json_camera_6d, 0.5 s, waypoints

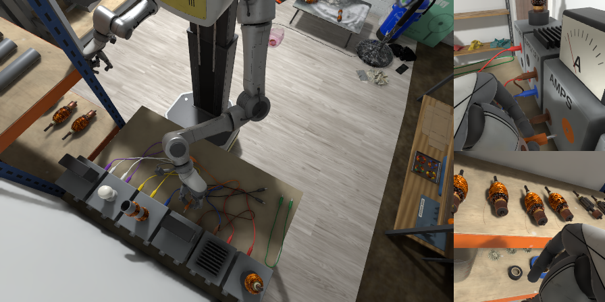R -578 -369 1061, 1 56 83, -89 38 -24, 13, tips 16 30 122, 18 72 124, 7 47 80, -11 44 71. L -138 196 829, -31 75 59, -88 -46 12, 0, tips 18 -39 122, 19 -61 123, 7 -49 67, -11 -47 60. Base. Camera 1720, 8 -39 -92
{"right": {"position": [-0.578, -0.369, 1.061], "rotation": [0.447, 0.739, -0.504, -0.895, 0.376, -0.241], "gripper": 0.013, "thumb": [0.016, 0.030, 0.122], "index": [0.018, 0.072, 0.124], "middle": [0.007, 0.047, 0.080], "ring": [-0.011, 0.044, 0.071]}, "left": {"position": [-0.138, 0.196, 0.829], "rotation": [-0.357, 0.485, -0.799, -0.881, -0.458, 0.115], "gripper": 0.000, "thumb": [0.018, -0.039, 0.122], "index": [0.019, -0.061, 0.123], "middle": [0.007, -0.049, 0.067], "ring": [-0.011, -0.047, 0.060]}, "base": [0.000, 0.000, 0.000]}

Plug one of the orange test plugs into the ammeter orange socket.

{"right": {"position": [-0.578, -0.368, 1.061], "rotation": [0.447, 0.739, -0.504, -0.895, 0.376, -0.242], "gripper": 0.014, "thumb": [0.017, 0.029, 0.122], "index": [0.018, 0.072, 0.124], "middle": [0.007, 0.047, 0.079], "ring": [-0.011, 0.044, 0.070]}, "left": {"position": [-0.141, 0.202, 0.824], "rotation": [-0.359, 0.518, -0.777, -0.889, -0.444, 0.115], "gripper": 0.000, "thumb": [0.019, -0.048, 0.119], "index": [0.021, -0.051, 0.119], "middle": [0.007, -0.048, 0.067], "ring": [-0.011, -0.047, 0.059]}, "base": [0.000, 0.000, 0.000]}
